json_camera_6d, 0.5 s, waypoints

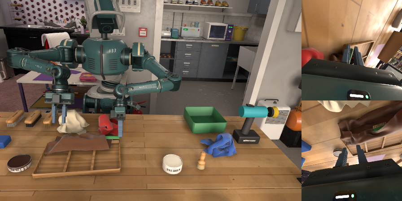R -401 87 903, -5 100 1, 100 5 5, 29. L -140 157 954, 4 97 -23, 11 -23 -97, 12. Base. Camera 604, 6 -90 -43
{"right": {"position": [-0.401, 0.087, 0.903], "rotation": [-0.048, -0.009, 0.999, 0.998, 0.046, 0.048], "gripper": 0.029}, "left": {"position": [-0.140, 0.157, 0.954], "rotation": [0.993, -0.011, 0.114, 0.108, -0.234, -0.966], "gripper": 0.012}, "base": [0.000, 0.000, 0.000]}

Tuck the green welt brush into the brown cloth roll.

{"right": {"position": [-0.401, 0.087, 0.903], "rotation": [-0.047, -0.015, 0.999, 0.998, 0.043, 0.047], "gripper": 0.029}, "left": {"position": [-0.143, 0.154, 0.953], "rotation": [0.994, 0.003, 0.111, 0.109, -0.183, -0.977], "gripper": 0.007}, "base": [0.000, 0.000, 0.000]}
